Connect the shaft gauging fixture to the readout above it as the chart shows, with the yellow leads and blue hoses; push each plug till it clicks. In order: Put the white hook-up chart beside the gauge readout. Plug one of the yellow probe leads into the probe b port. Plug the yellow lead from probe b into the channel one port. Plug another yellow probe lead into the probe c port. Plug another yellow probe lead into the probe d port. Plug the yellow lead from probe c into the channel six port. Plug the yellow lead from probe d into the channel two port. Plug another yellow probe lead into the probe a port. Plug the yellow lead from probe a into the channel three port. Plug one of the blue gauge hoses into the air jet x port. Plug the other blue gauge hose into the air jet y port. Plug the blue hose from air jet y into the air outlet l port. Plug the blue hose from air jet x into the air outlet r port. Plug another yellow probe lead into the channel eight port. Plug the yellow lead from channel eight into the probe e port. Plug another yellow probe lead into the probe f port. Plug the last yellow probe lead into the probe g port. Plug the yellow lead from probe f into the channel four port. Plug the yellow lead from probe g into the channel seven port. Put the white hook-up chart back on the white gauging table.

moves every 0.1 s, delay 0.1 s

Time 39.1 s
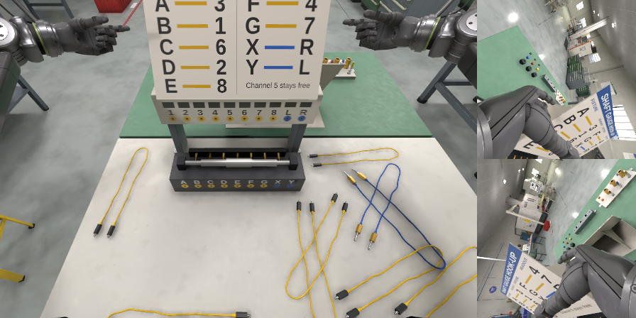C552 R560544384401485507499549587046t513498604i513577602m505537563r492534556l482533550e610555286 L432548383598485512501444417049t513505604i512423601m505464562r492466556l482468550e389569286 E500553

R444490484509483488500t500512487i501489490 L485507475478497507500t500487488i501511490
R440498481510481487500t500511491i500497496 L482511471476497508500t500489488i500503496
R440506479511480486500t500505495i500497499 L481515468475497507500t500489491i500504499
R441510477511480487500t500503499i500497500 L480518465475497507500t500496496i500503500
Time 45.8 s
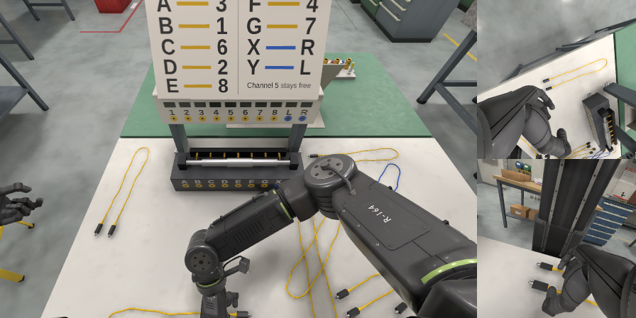C552 R496657258541591495482502402018t514518590i514560591m505537562r492534555l482533550e544587304 L388606312592516536517402499023t513485590i514436591m505464563r492466556l482467550e370536233 E500553

R501515501498486501500t500502500i500495500e491520485
R500516501498487501500t500502500i500495500e491518485
R500518500499491501500t500503500i500495500e493517486
R501518500t500503500i500495500e494514488
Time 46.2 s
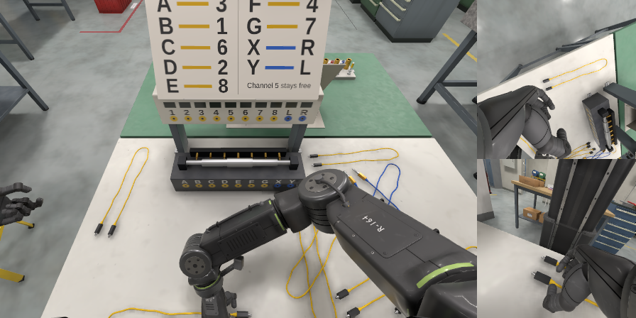C552 R496663259541591498496500400013t514520590i514555592m505537562r492534555l482533550e541593299 L389606312592516536517402499023t513485590i514436591m505464563r492466556l482467550e370536233 E500553

R501514499t500504500i500495500e497510492
Ri501495500
Rt501504500i501495500
Ri501495500
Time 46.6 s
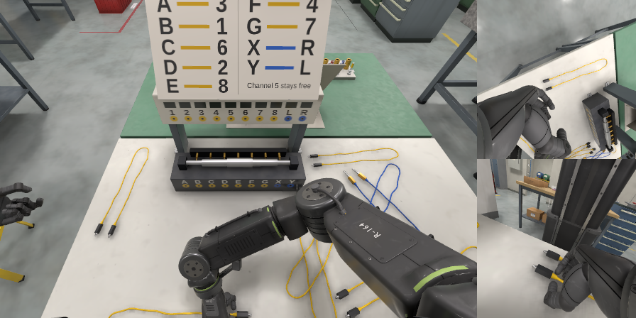C552 R496666259541591499498500400006t515524590i516549591m505537562r492534555l482533550e541595298 L389606312592516536517402499023t513485590i514436591m505464563r492466556l482467550e370536233 E500553

Rt499504500i500496500
Rt499504500i500496500
Ri500496500
R502500500t499504501
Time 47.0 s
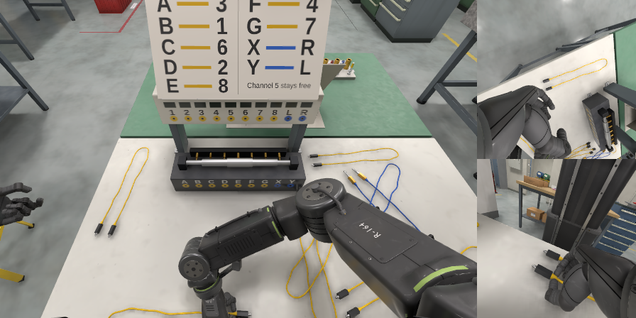C552 R496666259540591499498500400000t515527590i516544591m505537562r492534555l482533550e541595298 L389606312592516536517402499023t513485590i514436591m505464563r492466556l482467550e370536233 E500553

R502494500t499502499i500499499
R502487500t500508497i501493496m500500498r500500498l500500498
R501480499t501512494i502489493m500500497l501500498e500489509
R501478499t501507497i502492496r500500497e499487510
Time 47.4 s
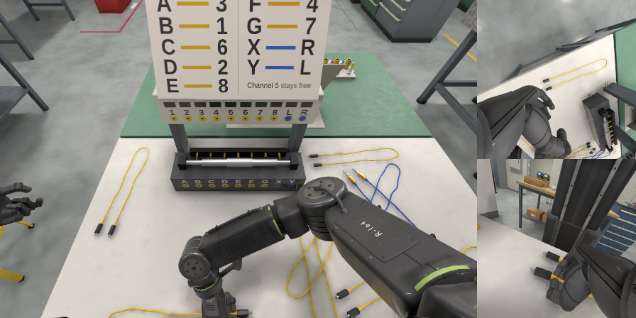C552 R496663259540592499498500400000t515529590i516543591m505537561r492534554l482533549e542594299 L389606312592516536517402499023t513485590i514436591m505464563r492466556l482467550e370536233 E500553

R501483499t500505498i501494497m500500497l501500498
Rt501506498m500500497r500500498
Rr500500498l500500498
Rm500500497r500500498l500500498
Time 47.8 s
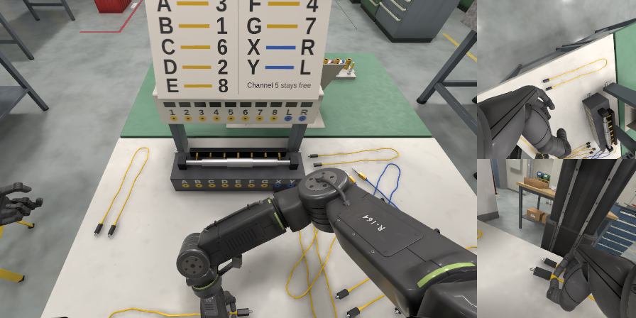C552 R496659259540591499498500400000t515529590i516543591m506537557r492534552l483533547e542591301 L389606312592516536517402499023t513485590i514436591m505464563r492466556l482467550e370536233 E500553

R501499499
Rm500500498r500500498l500500498
Rm500500498r500500498
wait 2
R501488499m500501499r500501499l500501499
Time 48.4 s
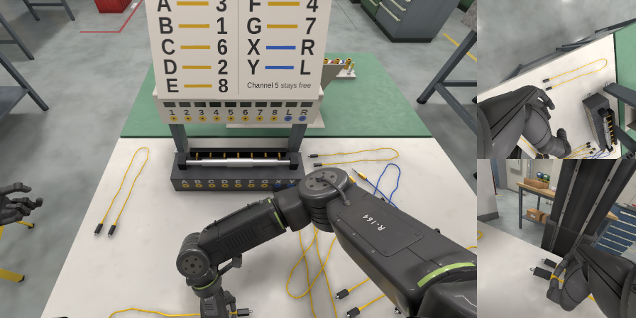C552 R496658259540591499498500400000t515529590i516543591m506537554r492533549l482533544e542591301 L389606312592516536517402499023t513485590i514436591m505464563r492466556l482467550e370536233 E500553

R501475500501499500500e498484510
R499460501503495502500e495471517
R498451503506491504500e490462520
R497450505508487507500t501508497i502492496r499501499l500501499e489458520
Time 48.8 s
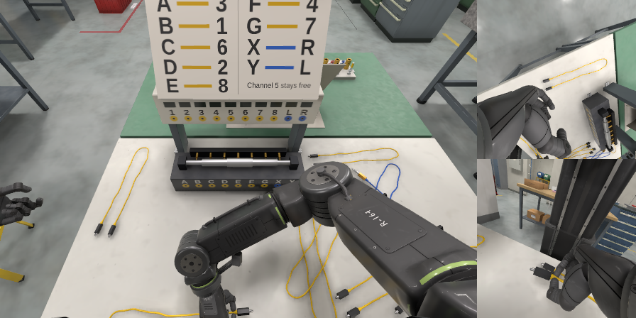C552 R496651260539592502500502400000t515529590i516543591m506538553r492534548l482534543e541584305 L388606312592516536517402499023t513485590i514436591m505464563r492466556l482467550e370536233 E500553

R496453508510484510500t501509496i502491495e489458518
R494460511510483513500t501511495i502490494e492462514
R493465514510483515500t502512493i503488492r500501499
R491470516509483517500t502514493i503487491
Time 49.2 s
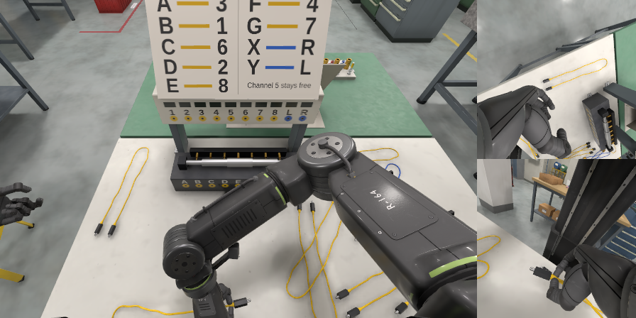C552 R494636263527595517516513402000t514530590i516543592m506538553r491535547l482535543e539571310 L389606312592516536517402499023t513485590i514436591m505464563r492466556l482467550e370536233 E500553

R490474519508484518500t501510495i502491494m500500499
R489477522507484518500t501507497i502494496r500501500
R487480525507484518500
R485483528507483518500e508472507
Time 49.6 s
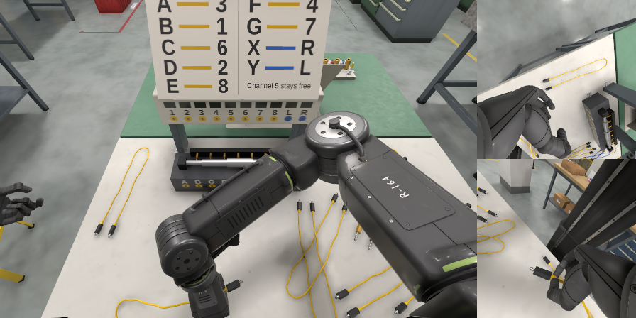C552 R489628270504596528529526408000t514529590i516543592m506538552r492536547l482535542e542564313 L389606312592516536517402499023t513485590i514436591m505464563r492466556l482467550e370536233 E500553

R484487531506483518500i501493496e506463507
R482490534506483518500e504458506
R480493538507482517500
R479498542509482516500
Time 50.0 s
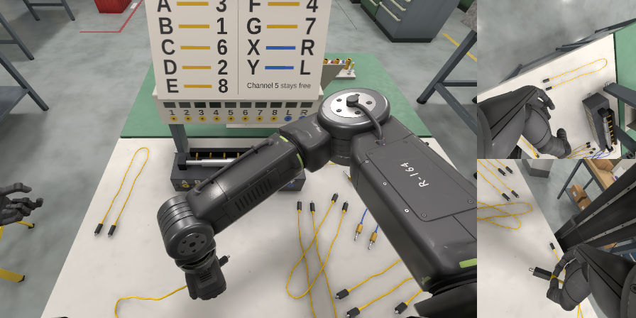C552 R483624280480592533539538416000t514529590i517543592m506538552r492536547l482535543e544553315 L388606312592516536517402499023t513485590i514436591m505464563r492466556l482467550e370536233 E500553

R478502544511481514500
R478507545513481512500t501508496i500492495
R479512545514481511500t501510495i500490494
R480517543515482510500t502511495i501489493e498510499
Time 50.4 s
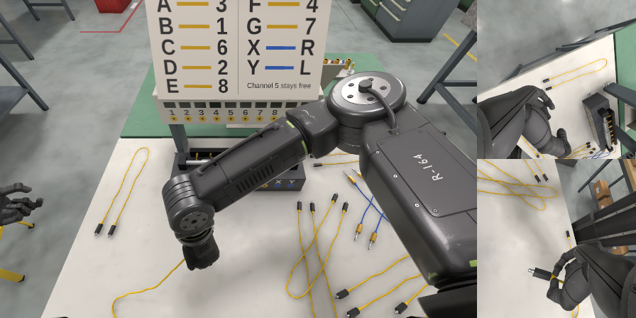C552 R475625294460584537548554430000t514530590i517543592m506538552r492536547l482535543e545551315 L388606312592516536517402499023t513485590i514436591m505464563r492466556l482467550e370536233 E500553

R483521542516482509500t502512494i502488492e500513499
R485525541517482509500t502514493i502487491
R487529540517482510500t503514492i503487490
R489535540516482511500
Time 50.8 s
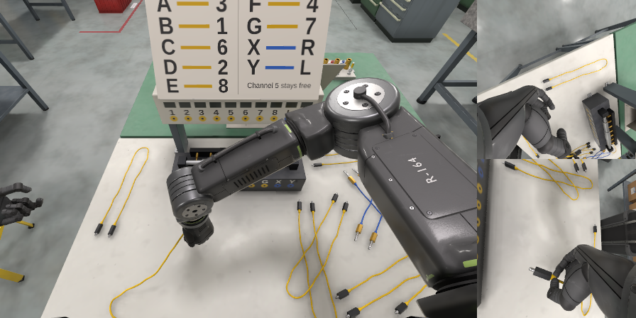C552 R469631308444573540554568450000t514530590i516543592m506538552r492536547l482535543e545556315 L389606312592516536517402499023t513485590i514436591m505464563r492466556l482467550e370536233 E500553

R492540540514482512500e510530496
R495546541511483513500e513540493
R498550540509485512500e512542491
R500547535506489509500e506537490
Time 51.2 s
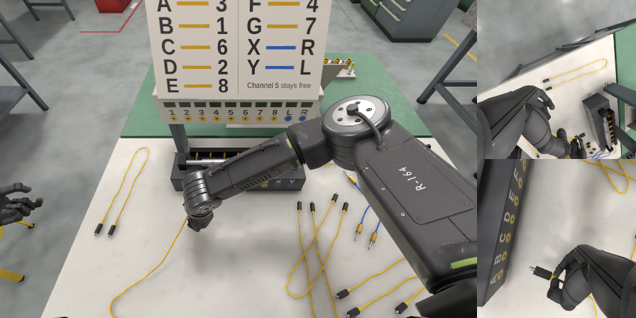C552 R465643321428559537551581471000t514530590i516543592m506538552r492536547l482535543e548566313 L389606312592516536517402499023t513485590i514436591m505464563r492466556l482467550e370536233 E500553

R502540527
R502526517
R502515508
hold
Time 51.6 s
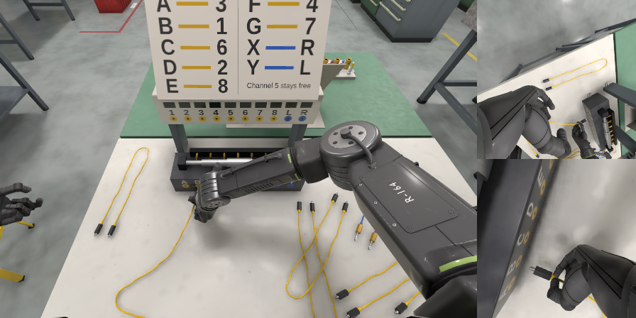C552 R464655330422553534548585478000t514530590i516543592m506538552r492536547l482535543e548573311 L388606312592516536517402499023t513485590i514436591m505464563r492466556l482467550e370536233 E500553

Rt502512494i502489492
Rt502508496i502492495 L502499499
Rt501507497i501493496
hold
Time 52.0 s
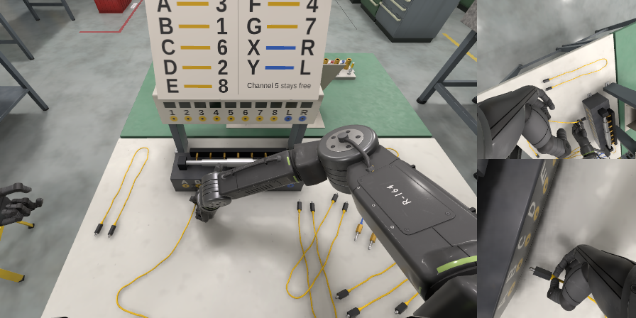C552 R465656330422553534548585478000t514530590i516543592m506538552r492536547l482535543e548573311 L389606312592516536517402499023t513485590i514436591m505464563r492466556l482467550e370536233 E500553

hold
hold
hold
hold
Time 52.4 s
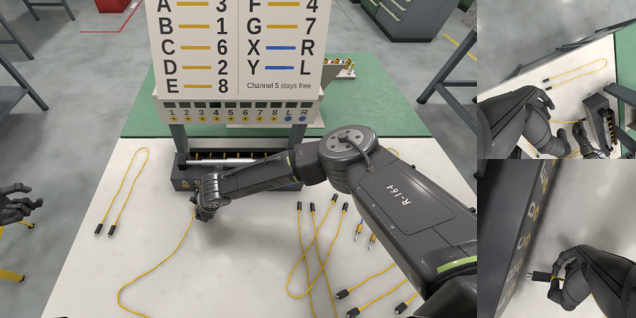C552 R465656330422553534548585478000t513530590i519542592m506538552r492536547l482535543e548573310 L389606312592516536517402499023t513485590i514436591m505464563r492466556l482467550e370536233 E500553

R501501501498499500500
R501502503497499500500
R501504504496499500500
R502504505497500501500
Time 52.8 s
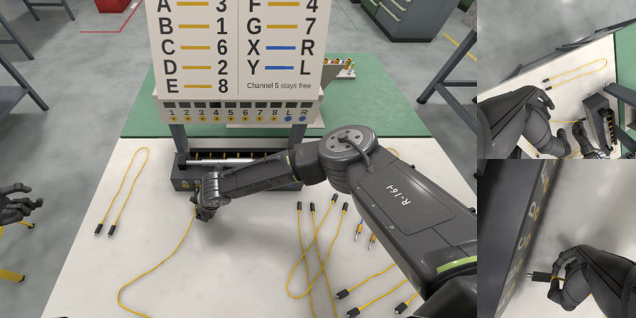C552 R465657331422554532549584477000t513530590i519542592m506538552r492536547l482535543e548573310 L389606312592516536517402499023t513485590i514436591m505464563r492466556l482467550e370536233 E500553

R502503503
hold
R501500500
hold
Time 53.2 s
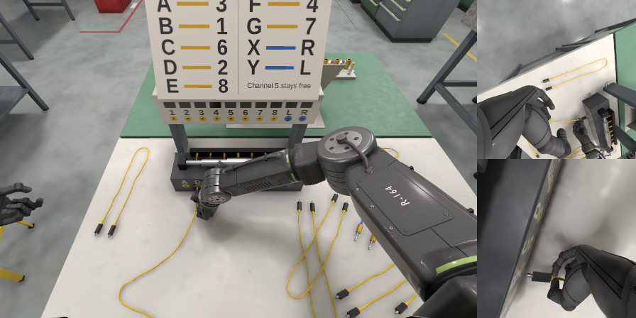C552 R465658332422554531548584475000t513530590i519542592m506538552r492536547l482535543e548574310 L389606312592516536517402499023t513485590i514436591m505464563r492466556l482467550e370536233 E500553

hold
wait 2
R501499499500500497500
R501499499500501494500
R502500499500502490500
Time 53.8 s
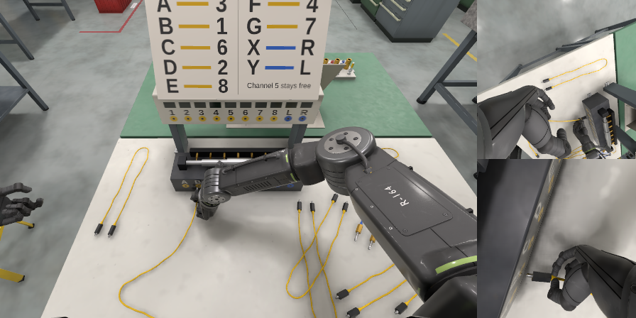C552 R465658332423556531550583475000t513530590i519542592m506538552r492536547l482535543e546574310 L389606312592516536517402499023t513485590i514436591m505464563r492466556l482467550e370536233 E500553

R502501499500503488500e482499499
R503502499501502488500e485504497
R503503499501502490500
hold
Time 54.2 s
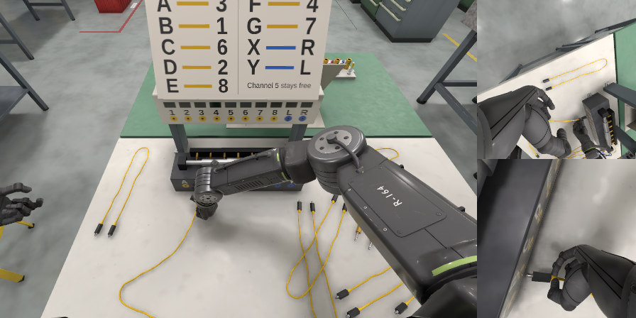C552 R466659332431565533559576474000t513530590i519542592m506538552r492536547l482535543e542574310 L389606312592516536517402499023t513485590i514436591m505464563r492466556l482467550e370536233 E500553

hold
hold
hold
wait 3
R501499501e501506498
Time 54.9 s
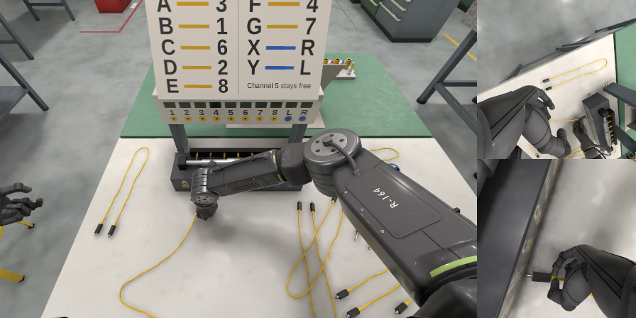C552 R466659332433566534561575474000t513530590i519542592m506538552r492536547l482535543e541574309 L389606312592516536517402499023t513485590i514436591m505464563r492466556l482467550e370536233 E500553

R501498503e501507498
R501499506e501509497
R501499508e500508497
R502499507e500505498
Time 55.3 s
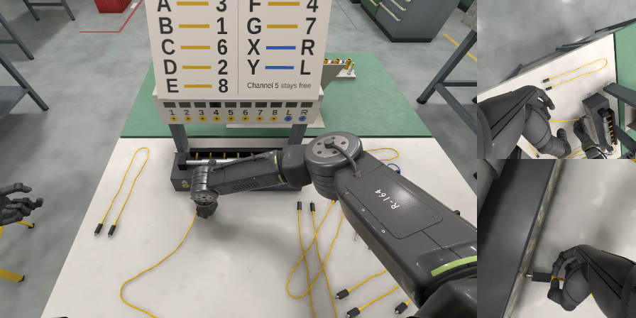C552 R466659334433566534561575474000t513530590i519542592m506538552r492536547l482535543e542576309 L389606312592516536517402499023t513485590i514436591m505464563r492466556l482467550e370536233 E500553

R501499504e499504498
hold
hold
Rt503509496i499492495
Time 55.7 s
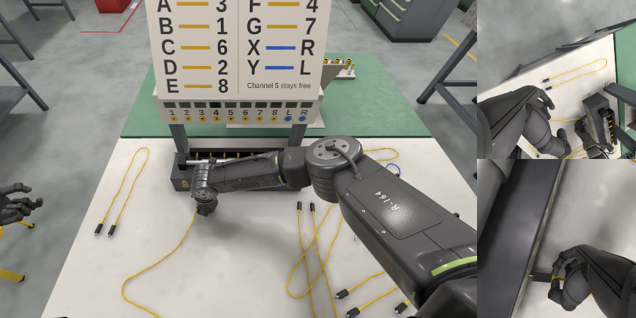C552 R466659335433566534561575474000t513530590i519543592m506538552r492536547l482535543e542577309 L389606312592516536517402499023t513485590i514436591m505464563r492466556l482467550e370536233 E500553

Rt503510495i499491493
Rt503512494i500489492
Rt503510495i502490493
Rt504509496i502491494
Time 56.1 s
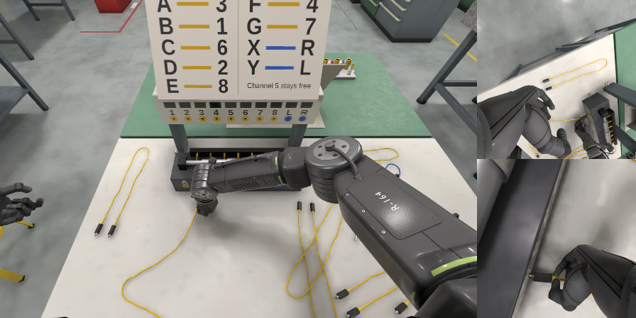C552 R466659335433566534561575474000t512530590i516543592m506538552r492536547l482535543e542577308 L389606312592516536517402499023t513485590i514436591m505464563r492466556l482467550e370536233 E500553

Rt503507497i501492495
Ri501493496
hold
Rt503508496i500492494
Rt503510495i499491493
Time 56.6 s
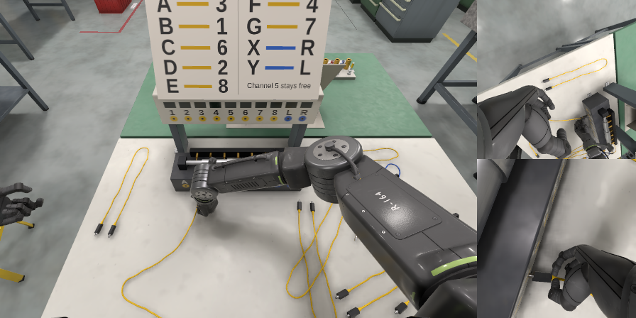C552 R466659335433566534561575474000t513530590i519542592m506538552r492536547l482535543e542577309 L389606312592516536517402499023t513485590i514436591m505464563r492466556l482467550e370536233 E500553

Rt503512494i499489492
R501498500t503510495i501490493e500504499
R500496500t503507497i501493496e501506498
R500494500e502506498
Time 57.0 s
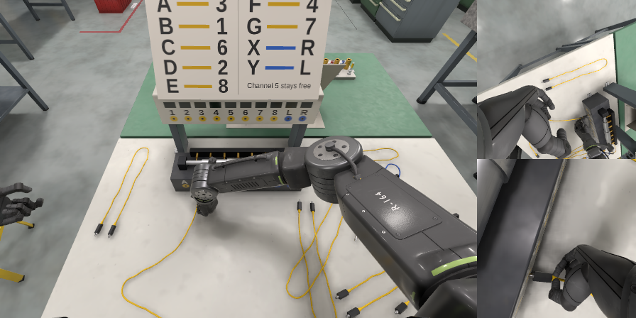C552 R466659336433566534561575474000t512530590i517543592m506538552r492536547l482535543e543578308 L389606312592516536517402499023t513485590i514436591m505464563r492466556l482467550e370536233 E500553

R500493500t503508497i501492495e501503499
R500494501t503509496i500491494e501502499
R500496504t504511495i501489493e499502499
R500497508t504512494i502488492e498505498
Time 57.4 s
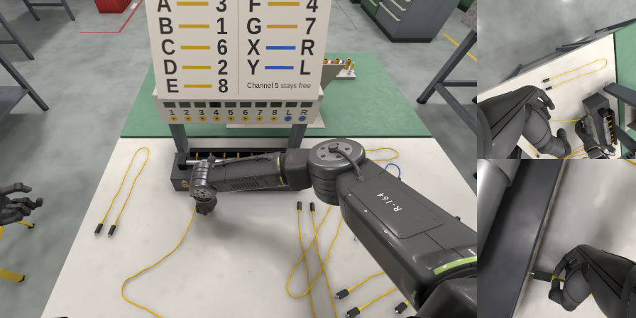C552 R465657336433566534561575474000t512530590i516543592m506538552r492536547l482535543e543579308 L389606312592516536517402499023t513485590i514436591m505464563r492466556l482467550e370536233 E500553

R501498510t504514493i503487491e498506497
R502499510t504514492i503487490e498507497
R502500509e498505497
Ri503486490
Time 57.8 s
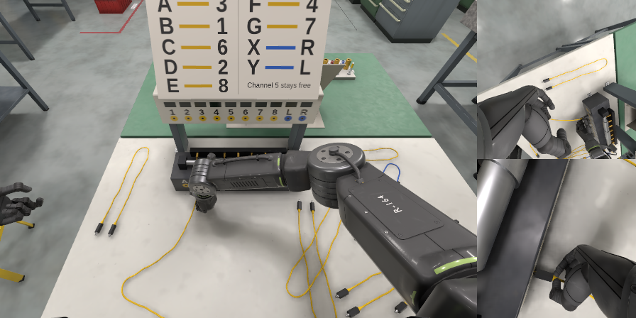C552 R465657338433566534561575474000t511531590i516543592m506538552r492536547l482535543e543581308 L389606313592516536517402499023t513485590i514436591m505464563r492466556l482467550e370536234 E500553

hold
R501499504
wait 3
R501499497500500500500t505511494i502489492m500500501r500500501l500500501
R501499489t504501499i500501498m500499505r500498502l500500502
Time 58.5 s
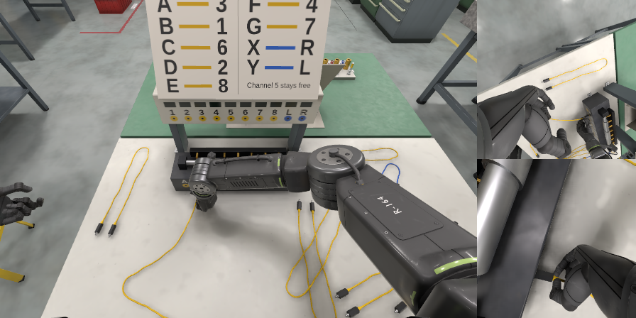C552 R465657338433566534561575474000t511531590i516543592m506538552r492536547l482535543e543581308 L389606313592516536517402499023t513485590i514436591m505464563r492466556l482467550e370536234 E500553

R501499481t503488501i498516500m500501506r500498506l501498506
R502496474t502486501i497521500m500499508r500499504l500498504
R507484472t500484501i497520501m500499506r500499503
R511470473500501499500t500491500i499509500m500499504r500500502l500500501
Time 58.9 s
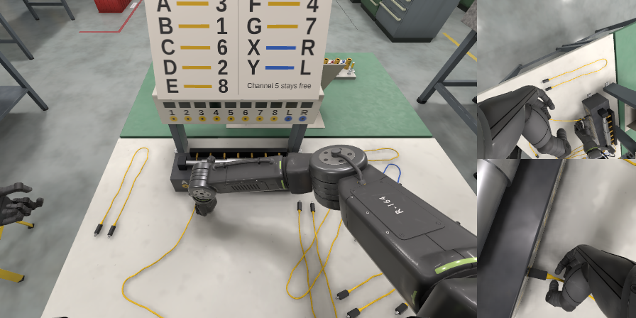C552 R466657332433566534561575473015t514520591i514559592m506537559r492535552l482533547e546581307 L389606312592516536517402499023t513485590i514436591m505464563r492466556l482467550e370536232 E500553

R516456473498505497500t500496500l501500501
R518447469496510494500r500500502e512467514
R519446464492515491500r500500502l500500501e503455516
R518449459489517490500l500500501e494446516
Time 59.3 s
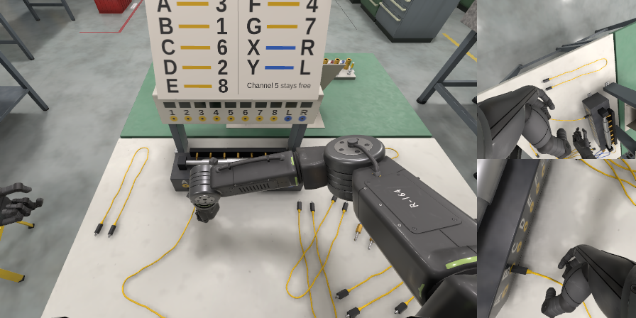C552 R470644324438569537561572468024t514514591i514564592m506537562r492534554l482533548e551572311 L389606312592516536517402499023t513485590i514436591m505464563r492466556l482467550e370536233 E500553

R517456454486518490500l500500501e489441514
R517463451484518491500l500500501e489445510
R517469448483519492500e488452506
R517474445483519492500e492467503
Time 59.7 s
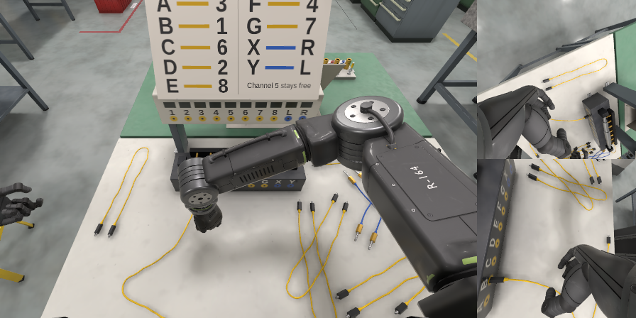C552 R476630310452580537560561447024t514514591i514564592m506537562r492534555l482533549e549555315 L389606312592516536517401499023t513485590i514436591m505464563r492466556l482467550e370536233 E500553

R517479441484520492500e493481501
R516484438485520492500
R515489436487520491500
R514495435488520489500
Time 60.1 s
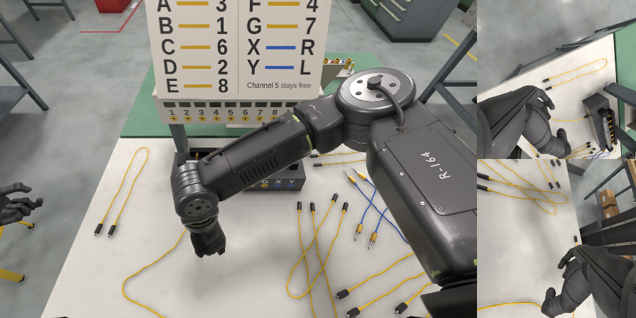C552 R481624292466588532550546427024t514514591i514564592m506537562r492534555l482533550e547550315 L389606312592516535517402499023t513485590i514436591m505464563r492466556l482467550e370536233 E500553

R512500437491520486500e481522497
R511505440492520484500e478537493
R509509446494519483500e478548489
R508513451495518482500e478550486
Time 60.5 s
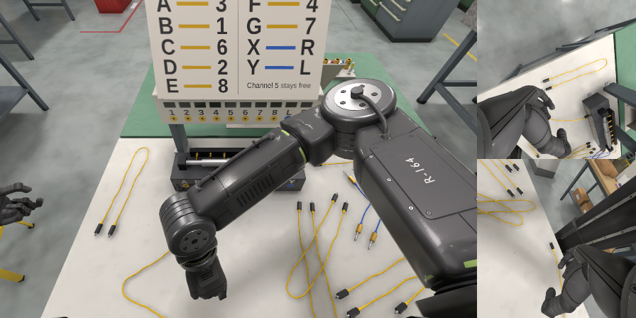C552 R485624273486595528538532413024t514514591i514564592m506537562r492534555l482533550e541559314 L389606312592516536517402499023t513485590i514436591m505464563r492466556l482467550e370536233 E500553

R507517457495517481500
R506520461495516481500
R505522466494516482500
R504525470494517482500
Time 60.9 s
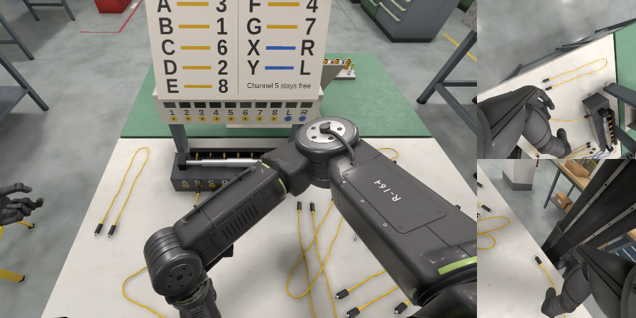C552 R487630259510597523527520406024t514514591i514564592m506537562r492534555l482533550e534572309 L389606312592516536517402499023t513485590i514436591m505464563r492466556l482467550e370536233 E500553

R503529474493517483500
R503534478492517484500e496537482
R502540483491517486500e504542480
R503545487491517489500e510545477
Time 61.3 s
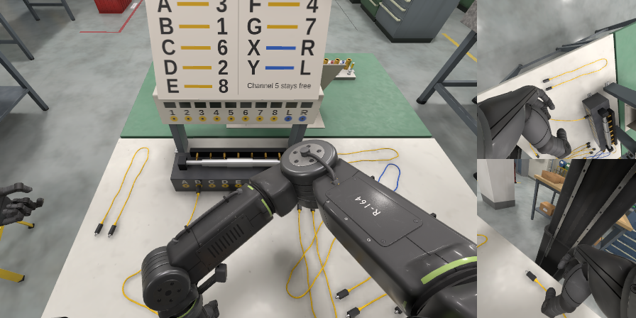C552 R489639251532594512511509401024t514514591i514564592m506537562r492534555l482533550e532582304 L389606312592516536517402499023t513485590i514436591m505464563r492466556l482467550e370536233 E500553

R502546491493513493500e510539478
R502542494495508496500e508531480
R502529496e504520486
R501516498
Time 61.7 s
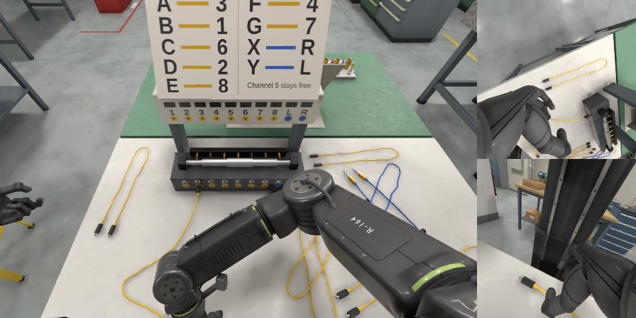C552 R489653248541591499498500400024t514514591i514564592m506537562r492534555l482533550e534593297 L389606312592516536517402499023t513485590i514436591m505464563r492466556l482467550e370536233 E500553

R501506499
hold
hold
hold
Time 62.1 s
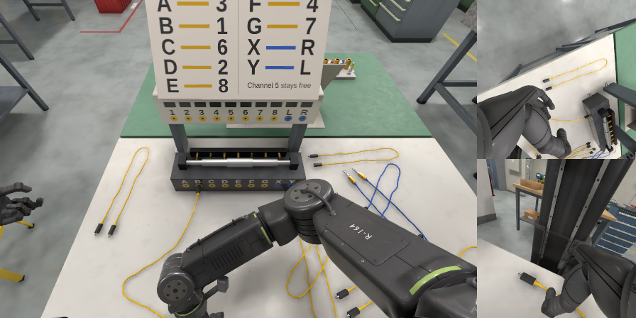C552 R489656248541591499498500400024t514514591i514564592m506537562r492534555l482533550e535594297 L389606312592516536517402499023t513485590i514436591m505464563r492466556l482467550e370536233 E500553

hold
R507503500t500505500i500495500
R513508501
R518515502501499501500i500495500e516508497
R519521502i501495500e517512494
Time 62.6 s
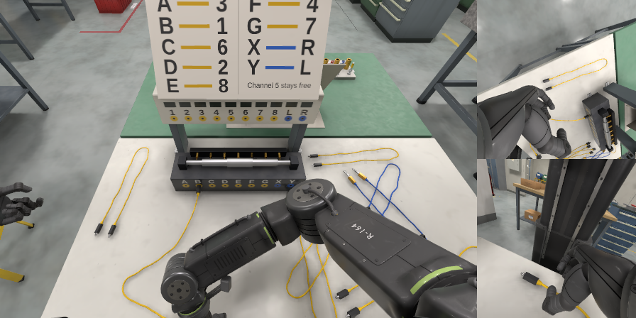C552 R492658248541591499498500400017t514518591i514560592m506537562r492534555l482533550e537595297 L389606312592516536517402499023t513485590i514436591m505464563r492466556l482467550e370536233 E500553

R515524502i501495500e513514491
R510523501t501502500i501495500e507513490
R505516500t500503500i500495500
Rt500504500i500495500
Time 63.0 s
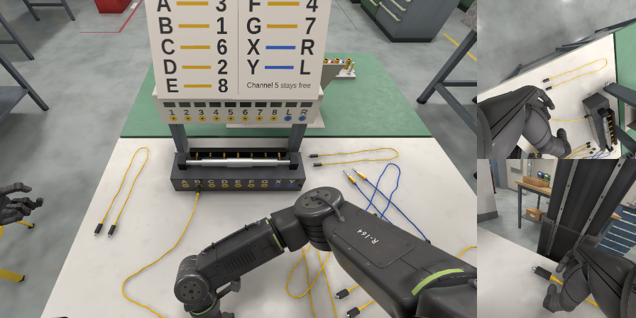C552 R496665249540591500499500400012t514520591i515554592m506537562r492534555l482533550e541599294 L389606312592516536517402499023t513485590i514436591m505464563r492466556l482467550e370536233 E500553

Rt500504500i500495500
Rt500504500i501495500
Rt500504500i501495500
Rt500504500i501495500
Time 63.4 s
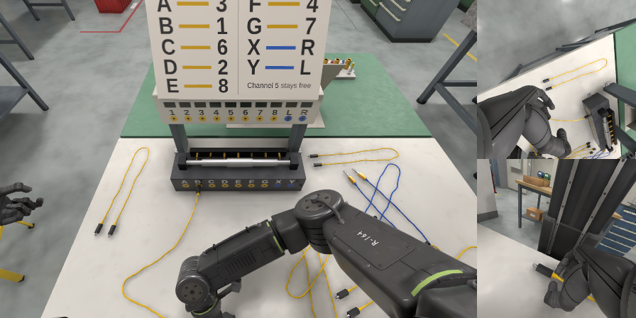C552 R496665249540591500499500400005t515525590i516548592m506537562r492534555l482533550e541599294 L389606312592516536517402499023t513485590i514436591m505464563r492466556l482467550e370536233 E500553

R501501499i500495500
Rt499503500i500496500
Rt500504500i500499500
R501500499t500504498i501496497
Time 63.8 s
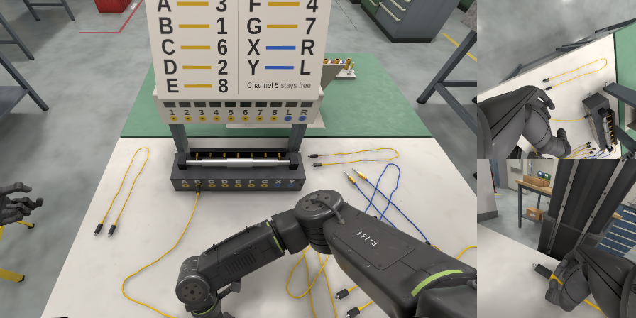C552 R496665249540592500499500400000t515528590i516544592m506537562r492534555l482533550e541599294 L389606312592516536517402499023t513485590i514436591m505464563r492466556l482467550e370536233 E500553

R501494499t501509495i502491494m500500497r500500498l501500498
R501487499t501513493i503487491
R501480499t501509496i502491495r500500498e499489510
R501478499t500505498i501494497m500500497r500500498l501500498e498487511
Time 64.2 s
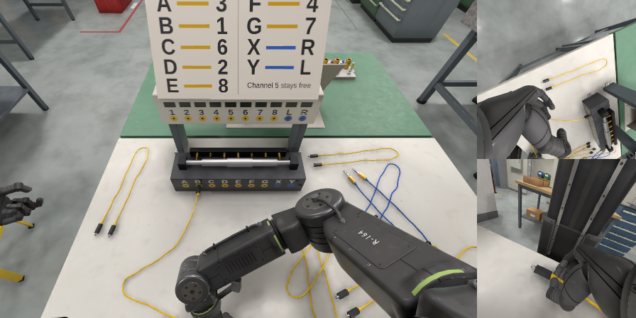C552 R496663249540592500499500400000t515529589i516543591m506537559r492534553l482533548e541598295 L389606312592516536517402499023t513485590i514436591m505464563r492466556l482467550e370536233 E500553

R501483499r500500498
Rt500506498m500500497r500500498l500500498
Rm500500497r500500498l500500498
hold
